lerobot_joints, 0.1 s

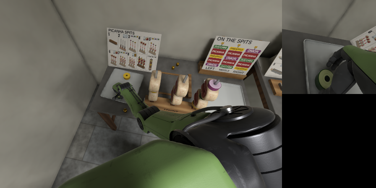R joints 26 -8 44 -34 -11, 597 -57 30, 0 0 -100, 98 22 0, 61, tips 15 9 124, 24 85 125, 6 85 125, -10 40 66. Torso joints 816. Base. Camera 111 -27 834, 46 -20 -87, -40 -92 0
{"j1.pos": 25.8, "j2.pos": -7.7, "j3.pos": 44.2, "j4.pos": -33.8, "j5.pos": -11.5, "grip.pos": 63, "thumb_x.pos": 15.2, "thumb_y.pos": 9.0, "thumb_z.pos": 124.5, "index_x.pos": 23.8, "index_y.pos": 84.8, "index_z.pos": 125.2, "middle_x.pos": 6.1, "middle_y.pos": 84.8, "middle_z.pos": 125.3, "ring_x.pos": -9.9, "ring_y.pos": 40.0, "ring_z.pos": 66.3, "t1.pos": 815.5, "forward.pos": 0.0, "left.pos": 0.0, "turn_left.pos": 0.0}

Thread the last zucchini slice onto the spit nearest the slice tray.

{"j1.pos": 26.1, "j2.pos": -7.6, "j3.pos": 43.0, "j4.pos": -32.9, "j5.pos": -11.3, "grip.pos": 64, "thumb_x.pos": 15.3, "thumb_y.pos": 8.7, "thumb_z.pos": 124.4, "index_x.pos": 23.6, "index_y.pos": 84.4, "index_z.pos": 125.2, "middle_x.pos": 6.1, "middle_y.pos": 85.4, "middle_z.pos": 125.1, "ring_x.pos": -9.9, "ring_y.pos": 40.0, "ring_z.pos": 66.4, "t1.pos": 815.5, "forward.pos": 0.0, "left.pos": 0.0, "turn_left.pos": 0.0}
